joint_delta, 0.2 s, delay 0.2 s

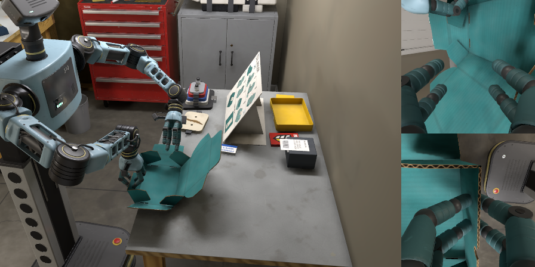R joints 77 29 -107 112 70 -73 -98, 362 -58 853, 1 0 -100, -100 -10 -1, 0, tips 19 -2 128, 19 11 130, -19 12 130, -19 -1 128. L joints 49 56 -70 99 121 -46 -73, 466 93 935, 7 -84 -54, -5 54 -84, 57, tips 19 36 131, 19 -37 131, -19 -37 131, -19 36 131. Torso joints 746. Base. Camera 824 -1050 1826, -17 80 -58, 98 20 -1

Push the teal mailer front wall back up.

R502513498503503501488500t500514491i500474485m500475485r500521486 L446478534460582511400499t500500500i500500500m500500500r500500500
